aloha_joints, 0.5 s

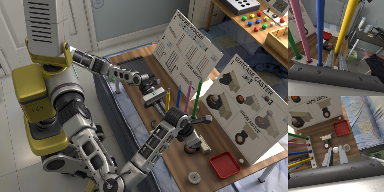R joints 32 80 -11 110 -103 88 26, 443 -433 526, 47 -3 -88, -7 -100 0, 19. L joints 41 3 -57 89 63 -40 154, 431 -215 426, 18 -94 -30, -98 -19 0, 13. Torso joints 338. Base. Camera 30 -881 1455, 26 60 -76, 91 -40 0
[0.715, 0.049, -0.997, 1.557, 1.102, -0.695, 2.684, 0.12, 0.563, 1.396, -0.188, 1.924, -1.804, 1.540, 0.449, 0.17, 0.338, 0.000, 0.000, 0.000]

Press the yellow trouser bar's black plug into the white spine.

[0.696, 0.048, -1.008, 1.524, 1.119, -0.674, 2.640, 0.00, 0.569, 1.389, -0.192, 1.918, -1.808, 1.544, 0.444, 0.00, 0.338, 0.000, 0.000, 0.000]
